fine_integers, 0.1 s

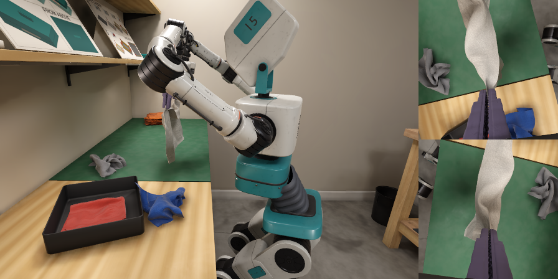R 486 -65 300, 11 18 -98, 89 42 17, 2. L 401 142 299, 20 -5 -98, -94 -29 -18, 3. Base. Camera -83 875 443, 37 -88 -31, -92 -39 2
48622,-6460,29953,-16643,-26416,-3286,171,40106,14224,29888,-24426,18181,-2887,298,0,0,0

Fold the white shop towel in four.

49269,-6754,30932,-16765,-26412,-3546,0,40252,13927,30994,-24936,17170,-3086,600,-3,4,3
